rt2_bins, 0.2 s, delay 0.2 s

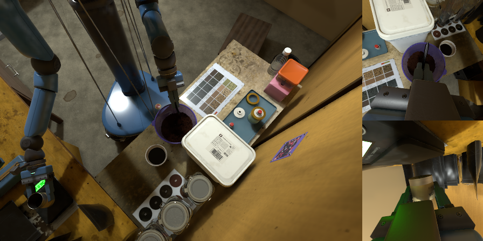R 594 -380 104, 96 -5 -27, 5 100 0, 55. L 391 214 200, 64 0 -77, 0 -100 0, 6. Base. Camera 718 146 952, -32 9 -94, 28 96 0

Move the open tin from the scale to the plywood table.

0 109 166 137 128 129 131 133 128 128 128 128 128 128 255 128 128 128
